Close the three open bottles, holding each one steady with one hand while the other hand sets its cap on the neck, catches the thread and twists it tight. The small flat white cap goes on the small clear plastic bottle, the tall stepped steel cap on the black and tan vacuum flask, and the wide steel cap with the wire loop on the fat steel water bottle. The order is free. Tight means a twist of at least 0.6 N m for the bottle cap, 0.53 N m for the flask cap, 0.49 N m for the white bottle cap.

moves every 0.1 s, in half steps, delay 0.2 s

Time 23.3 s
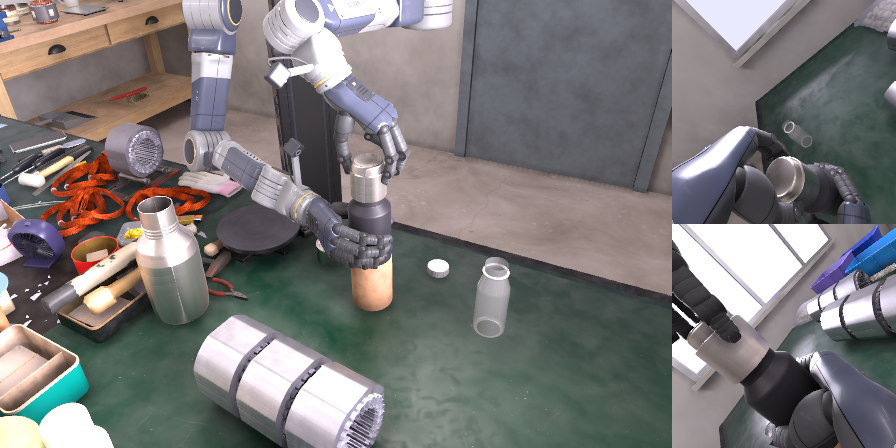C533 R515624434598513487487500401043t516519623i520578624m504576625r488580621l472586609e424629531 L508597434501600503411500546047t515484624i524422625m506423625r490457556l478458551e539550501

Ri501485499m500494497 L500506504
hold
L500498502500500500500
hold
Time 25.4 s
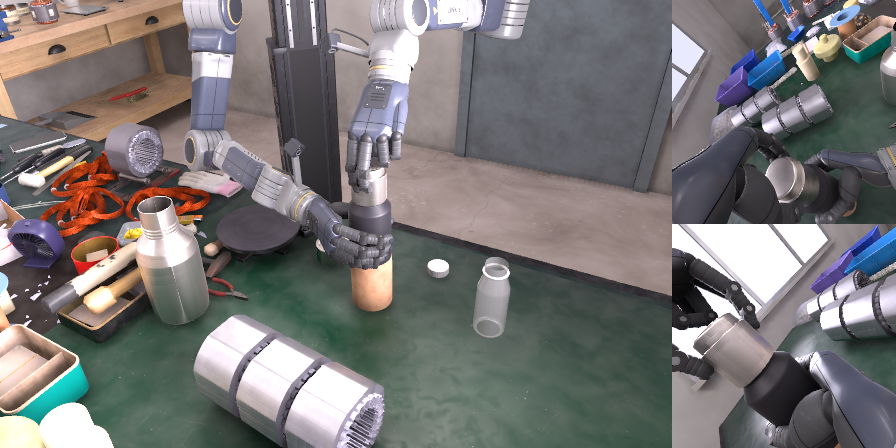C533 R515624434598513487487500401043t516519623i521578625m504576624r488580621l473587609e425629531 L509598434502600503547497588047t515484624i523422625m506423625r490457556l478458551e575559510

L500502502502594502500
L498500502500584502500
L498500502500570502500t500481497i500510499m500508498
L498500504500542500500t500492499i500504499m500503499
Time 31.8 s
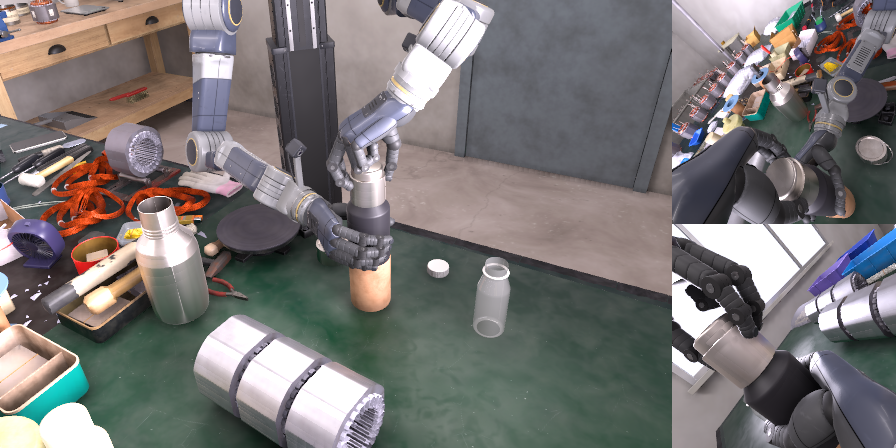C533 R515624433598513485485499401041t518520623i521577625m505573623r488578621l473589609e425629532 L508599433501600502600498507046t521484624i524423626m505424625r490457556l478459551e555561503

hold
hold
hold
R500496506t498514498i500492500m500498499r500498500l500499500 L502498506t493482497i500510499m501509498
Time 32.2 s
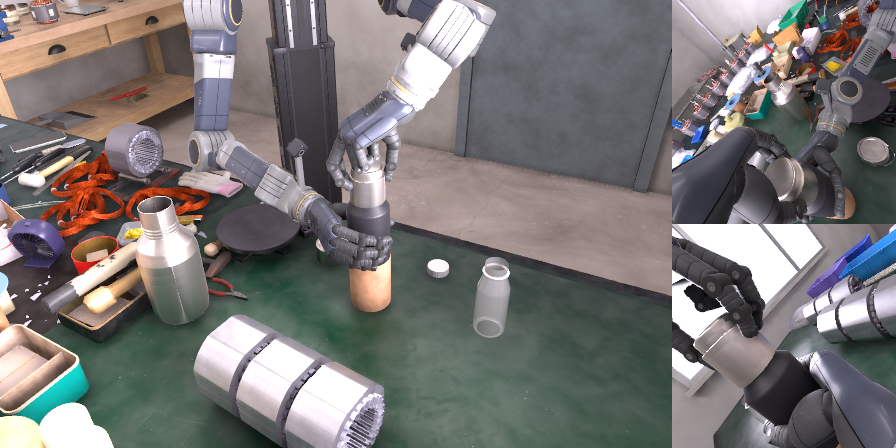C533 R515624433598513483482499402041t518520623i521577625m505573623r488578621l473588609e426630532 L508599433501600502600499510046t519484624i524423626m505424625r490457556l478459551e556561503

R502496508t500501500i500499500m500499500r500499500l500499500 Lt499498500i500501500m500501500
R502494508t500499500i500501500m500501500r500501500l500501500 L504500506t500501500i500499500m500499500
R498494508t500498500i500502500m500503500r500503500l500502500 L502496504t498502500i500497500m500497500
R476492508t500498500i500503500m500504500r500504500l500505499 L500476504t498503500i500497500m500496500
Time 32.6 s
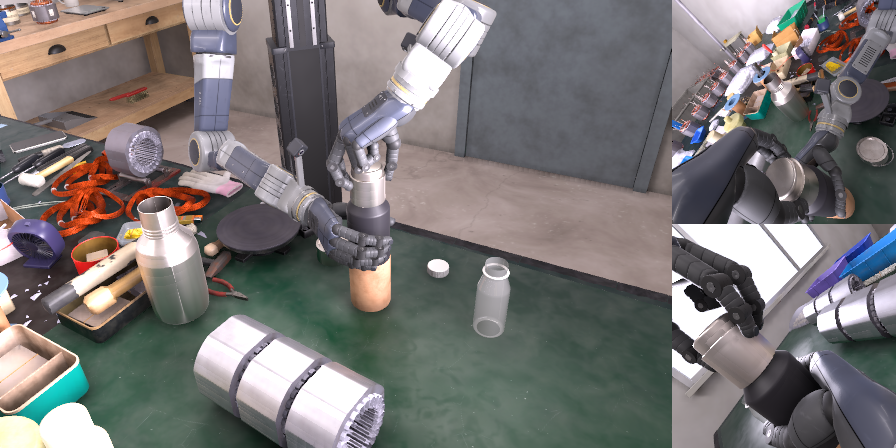C533 R515624434598513483483499401045t518517624i522579625m505574624r488578621l473589608e426630533 L508599434501600502600499509049t521486625i524422626m505423625r490457556l478459551e556561503

R452490511t500494500i500506500m500509500r500508500l500504499 L500452504500500500500t498502500m500498500
R426486515t499483500i500517500m500515501r500510500l500508496 L506428504502492504500t498509500i499493500m500491500r500501502l500501502
R414484525500498504500t498492501i499503500m499507501r500503500l500501500 L514418504506484512500t497512499i499486499m501487500r500502506l501502505
R429482551498494522500t497488500i499507500m499512501r500507500l499505498 L526440500512470524500t497510500i499488499m501489500r500501505l500501504
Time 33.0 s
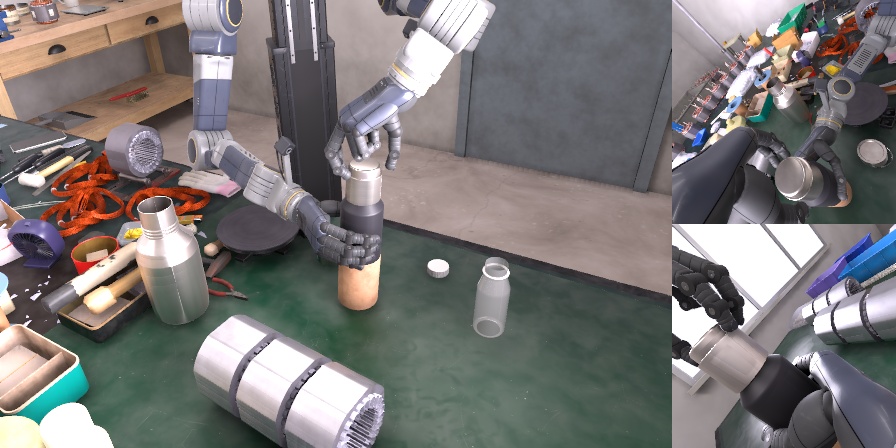C533 R505623436598513485485500401063t517508624i522587625m505585624r488587621l473596607e425631538 L508589433500600503599500510058t519490625i524416626m505418625r490457556l478459551e555556503

R457482579497490542500t498488500i500510500m499514500r500510500l499507497 L536468499515460532500i500495500r500501503
R484486596499488556500t499485499i500516499m500518500r500516500l499508496 L548484499517454536500t498501500i500501500r500502504l500500502e576538527
R504488602499486562500m500511500r500511500 L554488499517452538500
R526492600499486562500r500506500 L564492499517452538500
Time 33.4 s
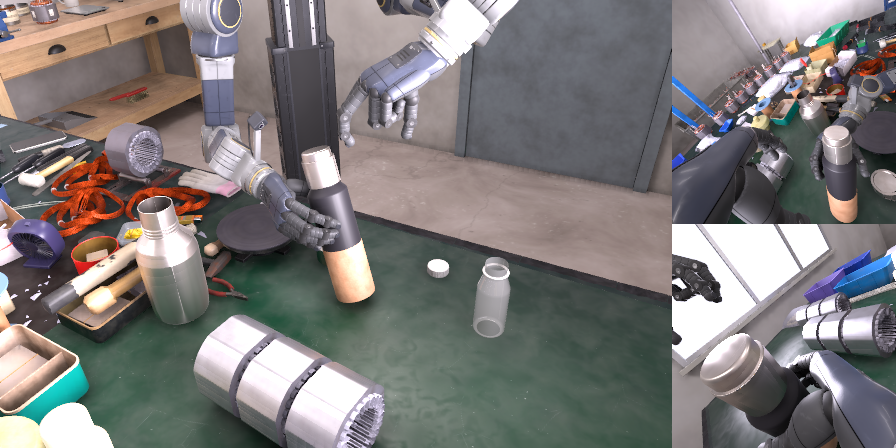C533 R494621451592539490491495401095t515491624i521601625m504602625r488599621l472602604e431633553 L515580433477597510591518538078t516500625i524406625m506408625r490459561l478460555e566559506

R544498597499486560500r500503500 L574494499517452538500r500500502l500500502
R567504577499488550500i500501500e463498437 L588496495517452538500
R589510555499492538500t501500500 L600500494517454538500r500499501
R601518534500494528500 L606504494517454536500r500499501l501500501e547544553
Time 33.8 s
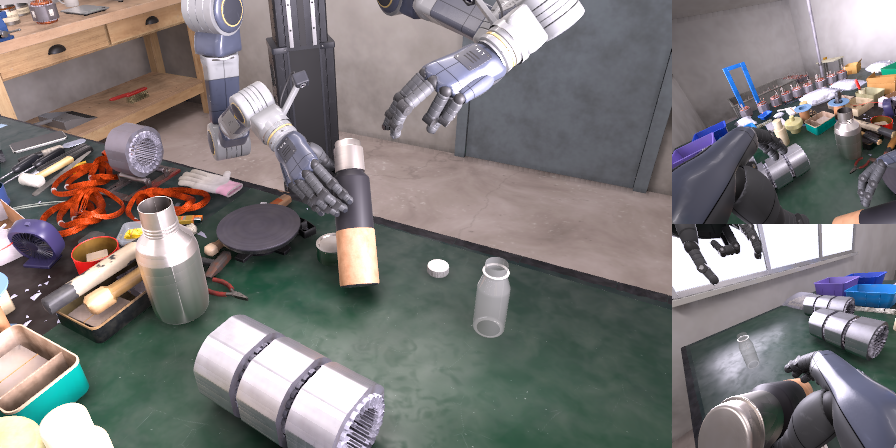C533 R503622471568573497503493400096t514487622i521606624m504607625r488606621l472604602e429633550 L530578432446584508563533570077t515499624i524407625m506407625r490461565l478460558e582571516

R606522514498494522500 L608510496517454536500e543540553
R602528490498492528500 L606522498517454536500e533548555
R595534468497492538500 L600536500517454536500l500500501e523554554
R579536443499490548500 L586558499517454536500e513562554
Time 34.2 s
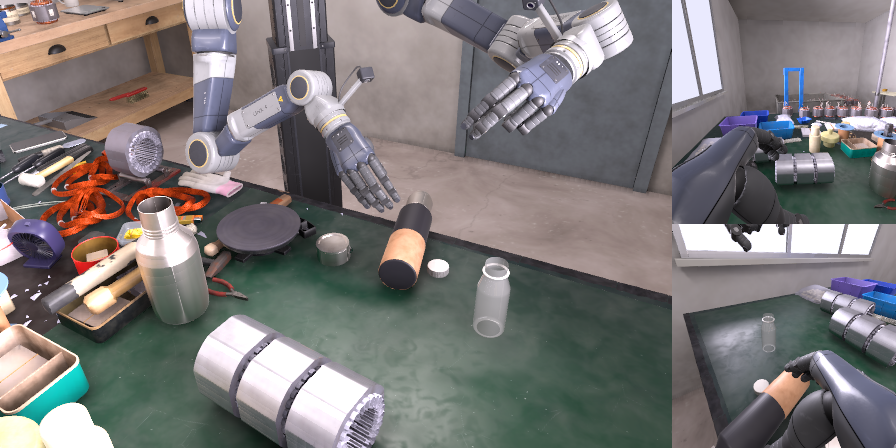C533 R525628473551586499509493401096t515487623i521606624m504607625r488607621l472604602e430625520 L553580430424565495524535591077t515499624i524407625m506407625r490460566l479460559e591582528

R563538427499488554500 L570576501515456534500
R549538425497488552500 L550592501514462528500
R537538433497490546500 L534600503512468526500
R521540456500494530500 L522604504512470522500e473560534
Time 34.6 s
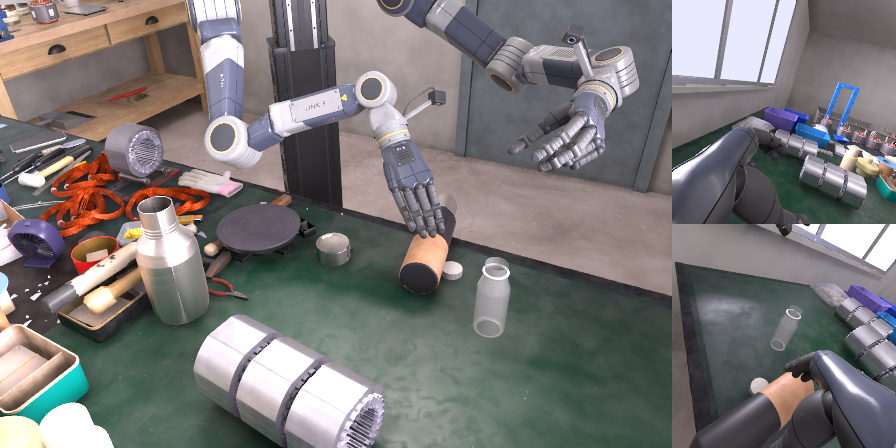C533 R539637459514599500518497402096t515487623i521606624m504607625r488607621l472604602e451607498 L570595428415546475485524596077t515499624i524407625m506407625r490460566l479460560e592597540

R506542480500496514500 L518606504512472520500e472554530
R496530496 L514604504510474520500e466550523
Rt500502501 L514604502510472520500e464544517
Rt501504502 L514598500510474518500
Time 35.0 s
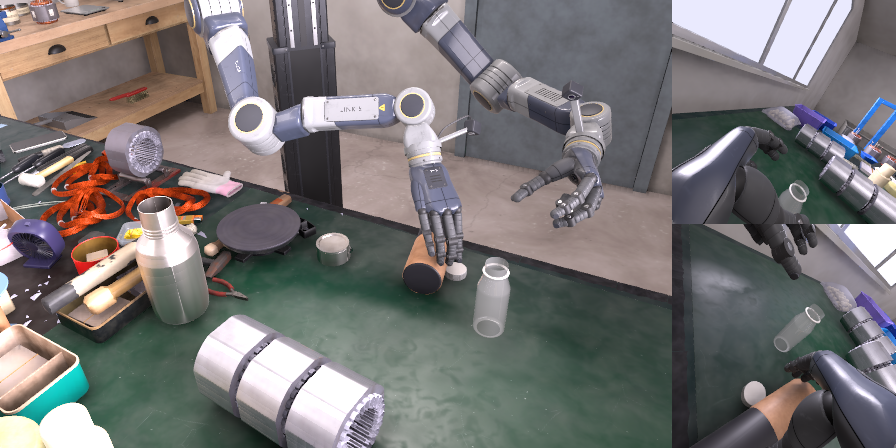C533 R542643453500600500522500402096t514485622i521606624m504607625r488607621l472604602e459602496 L574616428415535462464513592077t515499624i524407625m506407625r490460566l479460560e587607546

L510588500508478516500
Rt503507503 L496568496506486510500
R496510502t504508503 L484546492502494504500
Rt504509503 L486522492
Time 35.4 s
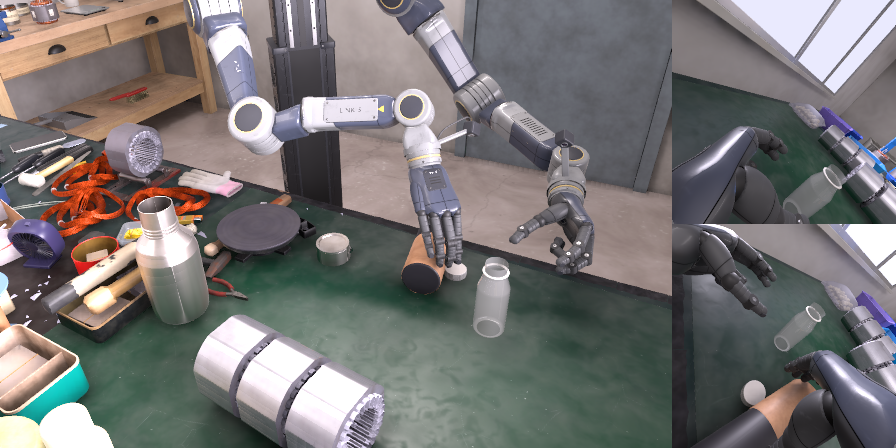C533 R542643452500600501522501402096t513483621i521606624m504607625r488607621l472604602e459602496 L576638428419526448446501584077t515499624i524407625m506407625r490460566l479460560e578616549

Rt504509503
Rt504509503
Rt503510503
hold
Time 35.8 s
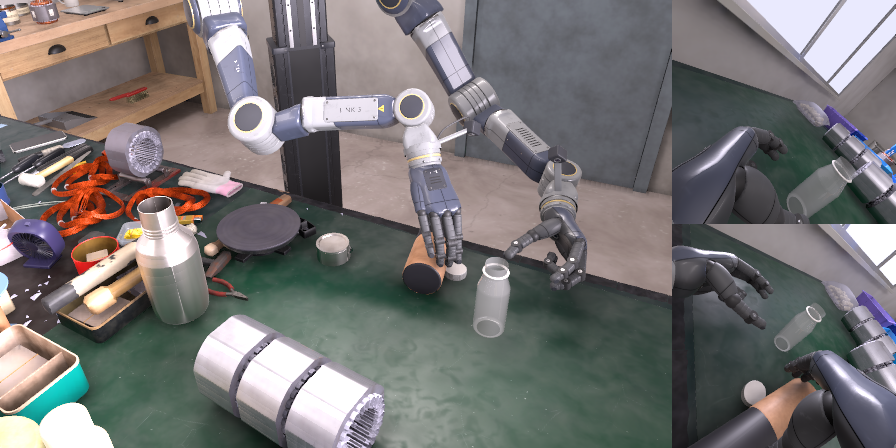C533 R542643453500600501522501402096t515485622i521606624m504607625r488607621l472604602e459602496 L575641426419526448446501584077t515499624i524407625m506407625r490460566l479460560e576617547

Rt503511503
L498498500
Rt504511503 L496498498
hold
Rt504512503
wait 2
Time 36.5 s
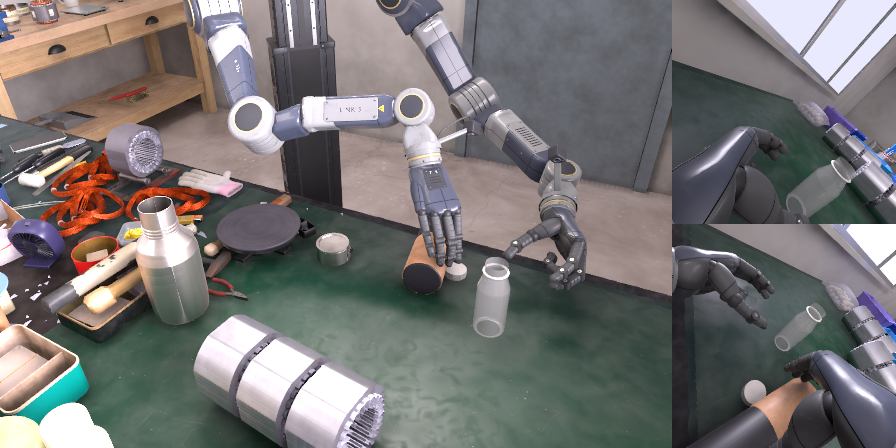C533 R542643453500600501522501402096t515486622i521606624m504607625r488607621l472604602e459602496 L575640426419526448446501584077t515499624i524407625m506407625r490460566l479460560e576616547

Rt500502501
hold
Rt500502501i501500500m501500500r500487502l500497502
Ri502500500r500457494l502473507
Rm502500500r502437467l506444494
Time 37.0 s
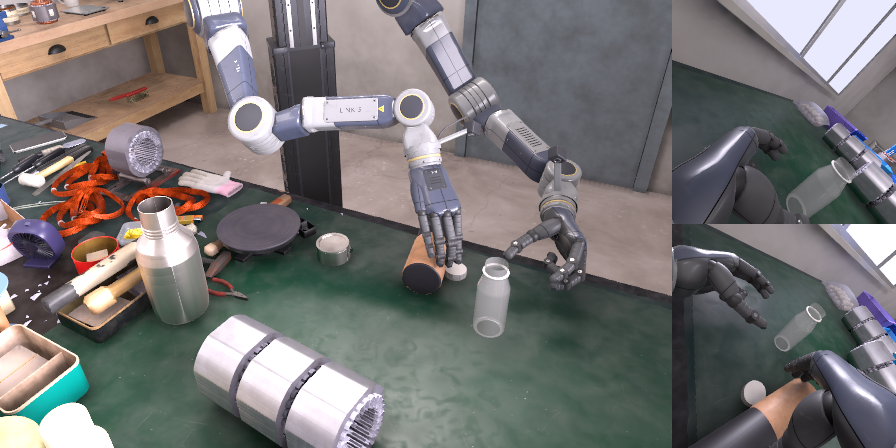C533 R542643452500600501522501402096t514483621i521606624m504607625r488607621l472604602e459602496 L575641426419526448446501584077t515499624i524407625m506407625r490460566l479460560e576616547

Ri502500500r501448450l507439466
Rr502474452l504462454
Rt504506503l501489464
Rt504507503i500502499l500500486
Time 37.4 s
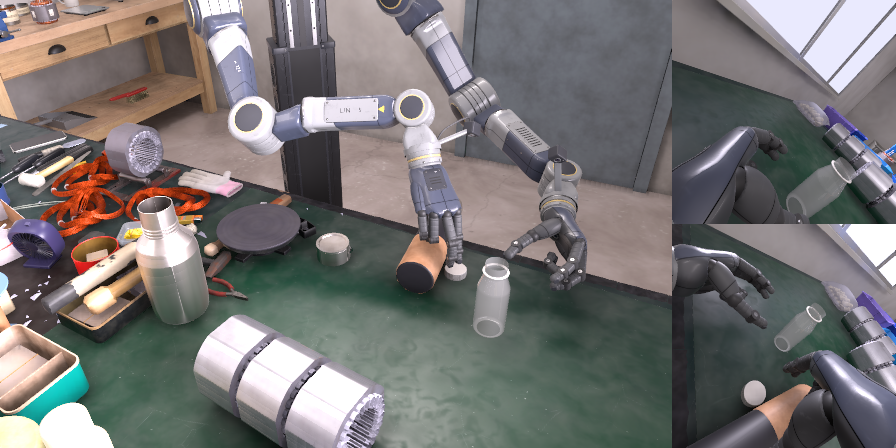C533 R542643452500600501522501402096t512482621i523604625m506607625r489541576l479538576e459602496 L575640426419526448446501584077t515499624i524407625m506407625r490460566l479460560e576616547

Rt504508503
R496494502t505509504r500500498l501500498
R496476502t504510504i501500500m500498500l501501497
R496460506496496500500t501509503m500497500
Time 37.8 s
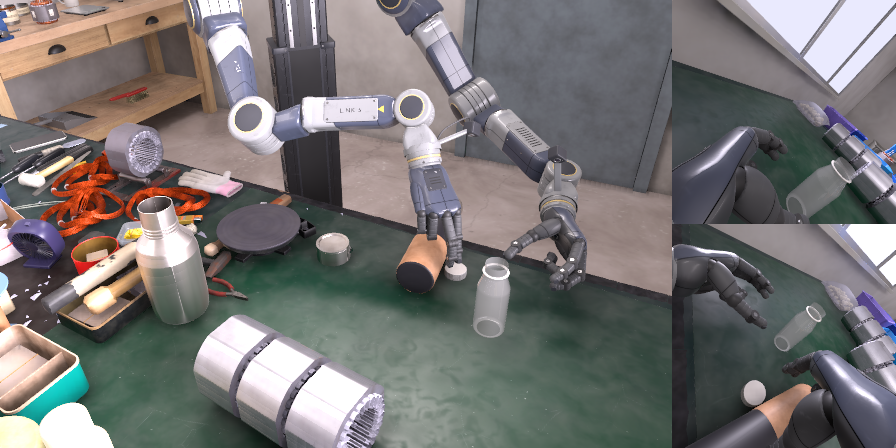C533 R542643453499600501522501402096t514485622i523602626m506607625r490540567l478538562e459601496 L575641426419526448446501584077t515499624i524407625m506407625r490460566l479460560e576616547

R498454512496490502500t499514503i500494501m500491501r500500498l501500498
R500466524494478508500t499523503i499489502m500486501r500500497l501500497e492488490
R503486538490462512500t499497499i500504499m500499500r500500501l500501500e486496492
R505500550486452516500l500501501e482504496
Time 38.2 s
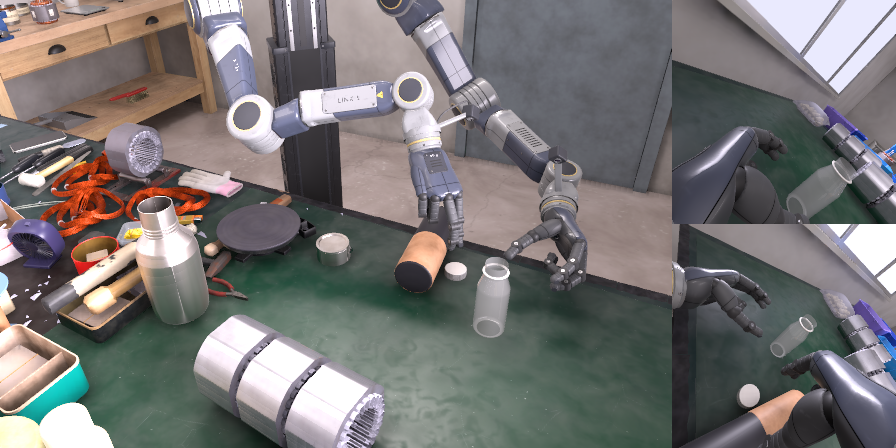C533 R542635455497600497530498405078t516502627i523593628m506598626r490540564l479539559e458599494 L575641426419526448446501584077t515499624i524407625m506407625r490460566l479460560e576616547

R507504556484446518500r500500502
R507502556486444518500
R505502558486444518500
R505502554486446518500
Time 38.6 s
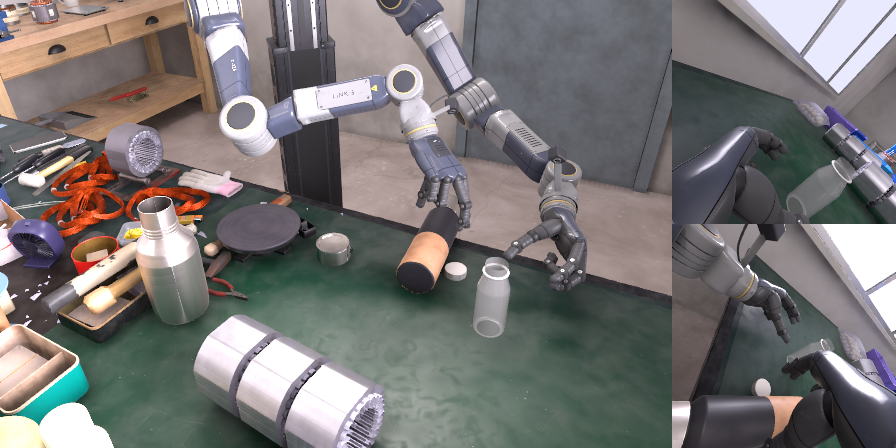C533 R544635466488598483565495424095t515493624i524602625m506602626r490540566l479539560e455601494 L575641426419526448446501584077t515499624i524407625m506407625r490460566l479460560e576617547

R505502548488452516500
R503500540490462512500e492492492
R501500532492470510500e492490492
R500500520494480506500
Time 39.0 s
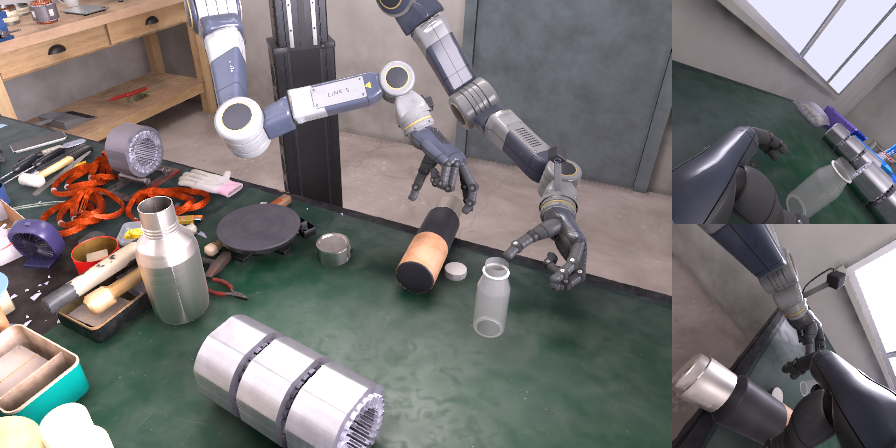C533 R545635476485594468588498453095t515492624i524602625m506602626r490540566l479539560e452600493 L575641426419526448446501584077t515499624i524407625m506407625r490460566l479460560e576617547

hold
hold
hold
hold
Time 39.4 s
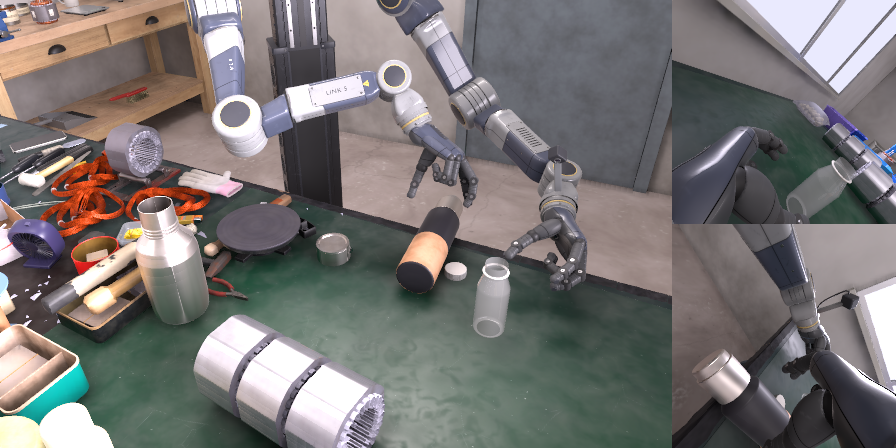C533 R545635478486592464592499461095t515492624i524602625m506602626r490540566l479539560e452600492 L575641426419526448446501584077t515499624i524407625m506407625r490460566l479460560e576616547

hold
R496500502
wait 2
R496512494
R494526486500502500500
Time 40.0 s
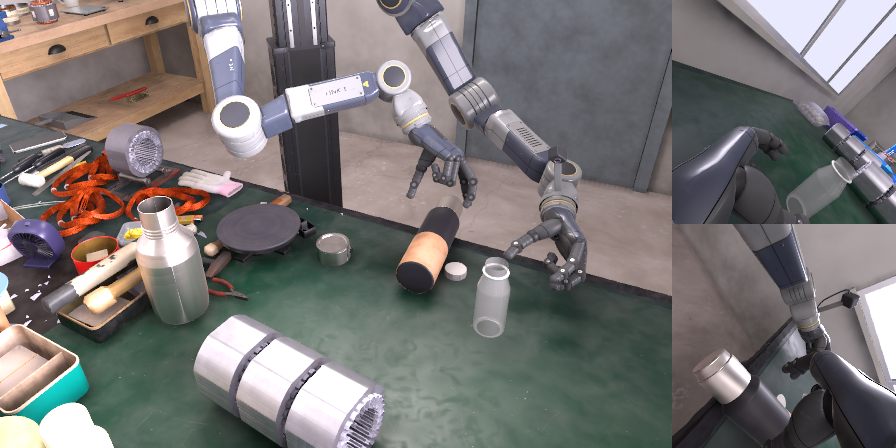C533 R545636478486592465592499461095t515492624i524602625m506602626r490540566l479539560e452600492 L575641426419526448446501584077t515499624i524407625m506407625r490460566l479460560e576616547

R492538480
R492546478502502500500
R490548478502504500500
R492546478t500504500i500498500m500496500
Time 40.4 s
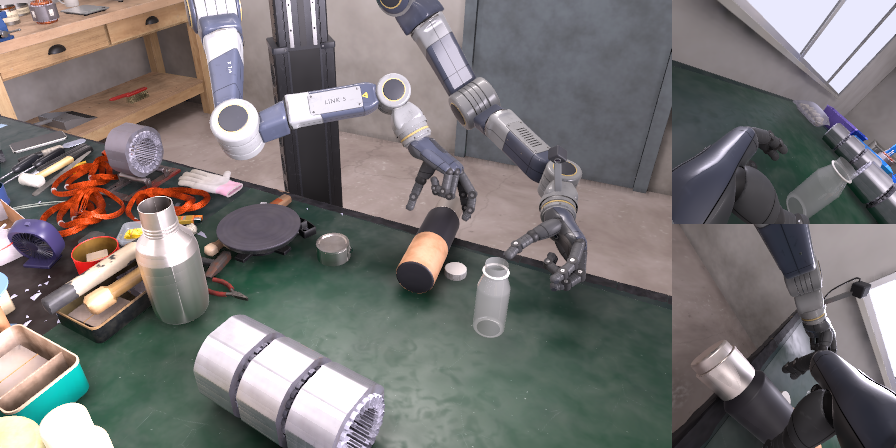C533 R544644474485593466592500460095t515492624i524603625m506602626r490540566l479539560e450603494 L575641426419526448446501584077t515499624i524407625m506407625r490460566l479460560e576616547

R492540482500502500500i500497500e494508504
R494528486500502500500t500505500i500497500m500496500e496504500
R496514492500502498500t500504500i500496500m500495500e498502500
Rt500505500i500492500
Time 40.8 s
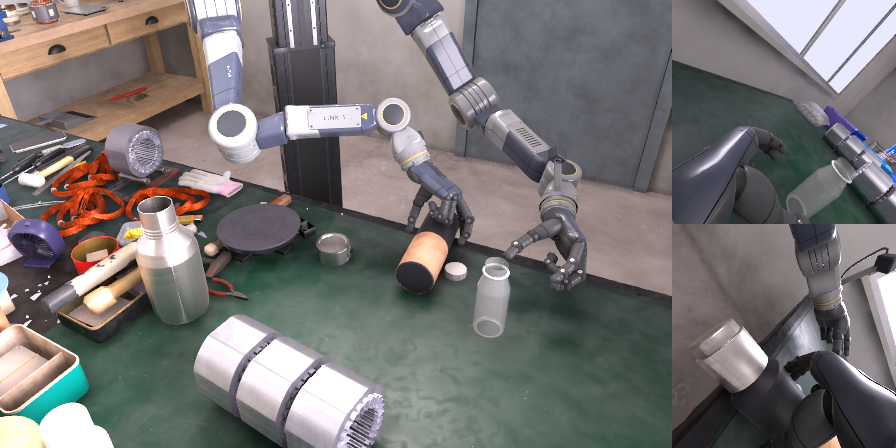C533 R543653469484593466591501458088t515496624i524599626m506598626r490540566l479539560e448605495 L575641426419526448446501584077t515499624i524407625m506407625r490460566l479460560e576617547

Rt500505500i500496500m500495500
Rt500505500i500494500m500495500
Rt500505500m500495500
Rt500505500i500493500m500492500
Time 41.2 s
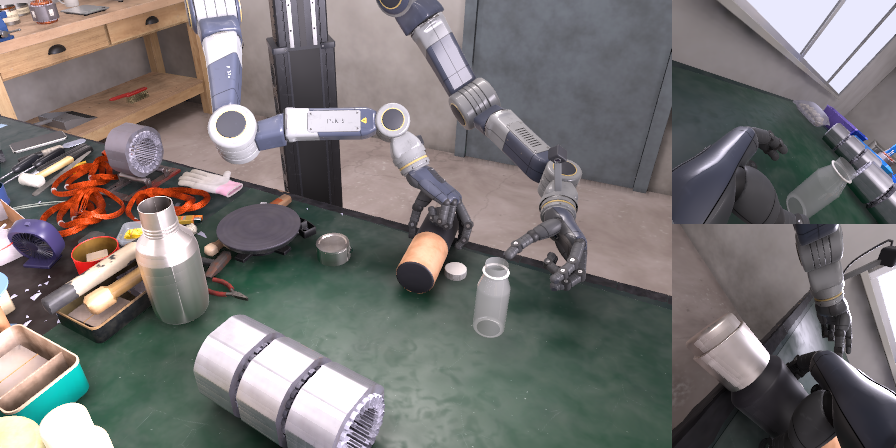C533 R543653469484593466590500457077t515501624i524593626m506593625r490540566l479539560e448605495 L575641426419526448446501584077t515499624i524407625m506407625r490460566l479460560e576617547

Rt500505500i500491500m500495500
Rt500508500i500490500m500492500
Rt500501500i500500499m500499500
Rt501512500i500498500m500494499r500500499l500500499
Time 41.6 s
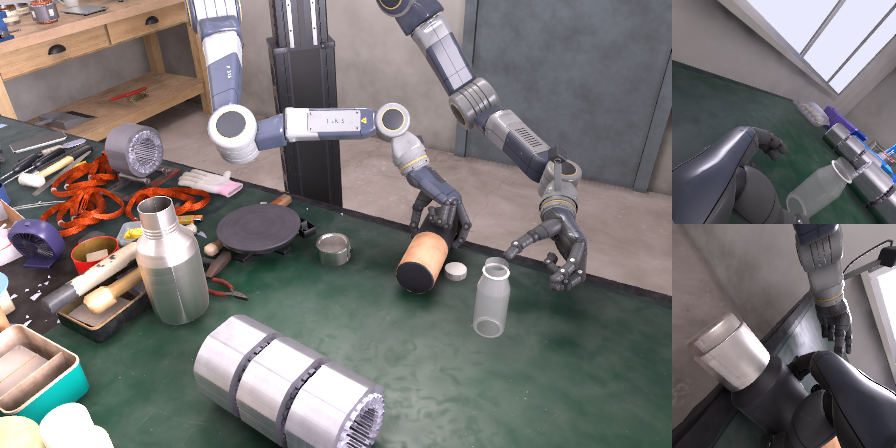C533 R543653469484593467590500457063t515507624i524584626m506586626r490540566l479539560e448605495 L575641426419526448446501584077t515499624i524407625m506407625r490460566l479460560e576617547

Rt501525498i499492500m500488498r500500497l500500497
Rt502535494i499485499m500483496
Rt502533494r500500497
Rt502534493i499483498m500481496r500500497l501501498
Rl501501498
